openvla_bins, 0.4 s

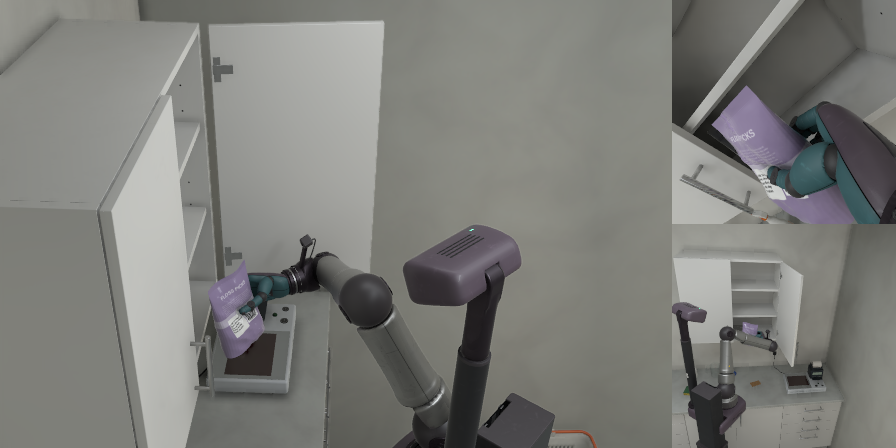R -213 177 1641, -43 55 -72, -90 -25 34, 20, tips 16 28 125, 21 63 125, 4 64 125, -13 59 122, -27 60 110. Camera 2428, 3 -84 -54

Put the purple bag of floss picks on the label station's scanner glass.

130 148 164 129 144 140 44 128 128 128 128 128 128 128 128 128 128 128 128 128 128 128
